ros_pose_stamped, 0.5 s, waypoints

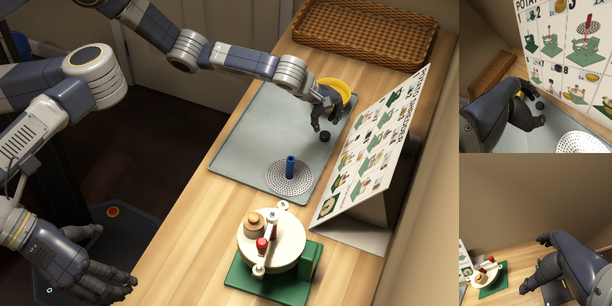R 525 -318 1220, 31 59 -74, 88 -47 0, 96, tips 15 -12 123, 21 106 124, 4 106 125, -13 107 122, -28 104 102. L 635 373 921, 7 -7 -99, -44 -90 3, 40, tips 15 -19 124, 24 -74 125, 6 -74 126, -10 -40 66, -21 -39 60. Base. Camera 917 -597 1997, -33 55 -77, 87 48 -3
right_pose: {position: {x: 0.5246, y: -0.3185, z: 1.2197}, orientation: {x: -0.800, y: -0.480, z: -0.307, w: 0.187}}
right_gripper: {position: 0.0960}
right_thumb: {thumb_x: 0.0149, thumb_y: -0.0120, thumb_z: 0.1231}
right_index: {index_x: 0.0211, index_y: 0.1057, index_z: 0.1242}
right_middle: {middle_x: 0.0040, middle_y: 0.1063, middle_z: 0.1253}
right_ring: {ring_x: -0.0125, ring_y: 0.1067, ring_z: 0.1216}
right_little: {little_x: -0.0281, little_y: 0.1044, little_z: 0.1022}
left_pose: {position: {x: 0.6346, y: 0.3733, z: 0.9207}, orientation: {x: 0.974, y: -0.223, z: 0.042, w: 0.027}}
left_gripper: {position: 0.0400}
left_thumb: {thumb_x: 0.0153, thumb_y: -0.0192, thumb_z: 0.1242}
left_index: {index_x: 0.0239, index_y: -0.0742, index_z: 0.1255}
left_middle: {middle_x: 0.0063, middle_y: -0.0742, middle_z: 0.1255}
left_ring: {ring_x: -0.0098, ring_y: -0.0399, ring_z: 0.0663}
left_little: {little_x: -0.0210, little_y: -0.0388, little_z: 0.0598}
base: {forward: 0.0000, left: 0.0000, turn_left: 0.000}

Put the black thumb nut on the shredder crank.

right_pose: {position: {x: 0.5247, y: -0.3182, z: 1.2197}, orientation: {x: -0.800, y: -0.480, z: -0.307, w: 0.187}}
left_pose: {position: {x: 0.6273, y: 0.4231, z: 0.8686}, orientation: {x: 0.989, y: -0.146, z: 0.000, w: 0.001}}
left_thumb: {thumb_x: 0.0154, thumb_y: -0.0191, thumb_z: 0.1242}
left_ring: {ring_x: -0.0099, ring_y: -0.0399, ring_z: 0.0662}
left_little: {little_x: -0.0207, little_y: -0.0387, little_z: 0.0599}
